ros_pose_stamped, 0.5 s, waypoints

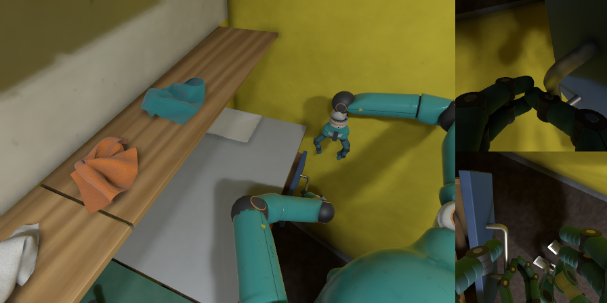R 533 -360 879, -1 1 -100, -75 -66 0, 55, tips 0 -37 145, 12 35 146, -12 35 147. L 481 -235 732, 58 -39 -71, 81 23 54, 0, tips 0 2 143, 12 -6 146, -12 -5 146. Base. Camera 62 293 1659, 64 -30 -71, -49 -87 -7
right_pose: {position: {x: 0.5333, y: -0.3597, z: 0.8787}, orientation: {x: -0.912, y: 0.411, z: 0.004, w: 0.001}}
right_gripper: {position: 0.0552}
right_thumb: {thumb_x: 0.0000, thumb_y: -0.0369, thumb_z: 0.1451}
right_index: {index_x: 0.0115, index_y: 0.0353, index_z: 0.1465}
right_middle: {middle_x: -0.0115, middle_y: 0.0354, middle_z: 0.1468}
left_pose: {position: {x: 0.4812, y: -0.2350, z: 0.7323}, orientation: {x: 0.620, y: 0.688, z: 0.053, w: 0.374}}
left_gripper: {position: 0.0000}
left_thumb: {thumb_x: 0.0000, thumb_y: 0.0024, thumb_z: 0.1432}
left_index: {index_x: 0.0115, index_y: -0.0055, index_z: 0.1464}
left_middle: {middle_x: -0.0115, middle_y: -0.0053, middle_z: 0.1460}
base: {forward: 0.0000, left: 0.0000, turn_left: 0.000}

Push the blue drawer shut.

right_pose: {position: {x: 0.5339, y: -0.3593, z: 0.8784}, orientation: {x: -0.912, y: 0.411, z: 0.004, w: 0.001}}
right_gripper: {position: 0.0558}
right_thumb: {thumb_x: 0.0000, thumb_y: -0.0373, thumb_z: 0.1452}
right_index: {index_x: 0.0115, index_y: 0.0357, index_z: 0.1465}
right_middle: {middle_x: -0.0115, middle_y: 0.0358, middle_z: 0.1469}
left_pose: {position: {x: 0.5078, y: -0.2164, z: 0.7310}, orientation: {x: 0.618, y: 0.689, z: 0.054, w: 0.374}}
left_thumb: {thumb_x: 0.0000, thumb_y: 0.0034, thumb_z: 0.1443}
left_index: {index_x: 0.0115, index_y: -0.0040, index_z: 0.1457}
left_middle: {middle_x: -0.0115, middle_y: -0.0040, middle_z: 0.1457}
